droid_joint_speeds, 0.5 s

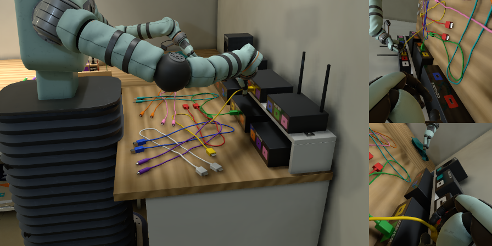R joints 63 38 -54 70 114 -54 -41, 597 -64 117, 19 18 -96, 19 96 22, 7, tips 14 24 91, 15 52 90, 5 36 61. L joints 15 57 -7 104 95 -61 -62, 507 330 121, 60 10 -79, -17 99 0, 7, tips 14 -25 90, 15 -54 91, 5 -36 63. Torso joints 262. Base. Camera 233 -1137 531, 13 90 -43, 99 -15 -2

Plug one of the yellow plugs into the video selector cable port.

[0.00, 0.11, -0.03, 0.22, -0.07, 0.03, 0.17, 0.90, 0.000, 0.000, 0.000, 0.001, -0.007, -0.001, 0.000, 0.000, 0.000, -0.02, 0.01, 0.01, 0.02, 0.00, 0.00, 0.01, 0.91, 0.000, 0.000, 0.000, 0.000, 0.000, 0.000, 0.000, 0.000, 0.000, 0.000, 0.000, 0.000, 0.000]
